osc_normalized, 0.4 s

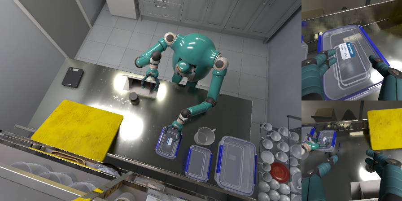R 518 -130 1218, 72 18 -67, 25 -97 0, 68, tips 0 -43 145, 12 42 147, -12 42 146. L 702 182 971, 81 -6 -59, -13 -99 -9, 81, tips 0 52 145, 12 -47 146, -12 -46 146. Base. Camera 906 174 2246, -28 -22 -93, -54 84 -4

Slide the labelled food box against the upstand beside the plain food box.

[0.000, 0.000, 0.000, 0.000, 0.000, 0.000, -0.07, 0.000, 0.000, 0.000, 0.000, 0.000, 0.000, 0.000, 0.000, 0.000, 0.325, 0.256, -0.006, 0.013, -0.001, 0.106, -0.23, 0.000, -0.020, 0.004, 0.000, 0.000, 0.000, 0.000, -0.006, 0.004, 0.000, 0.000, 0.000]
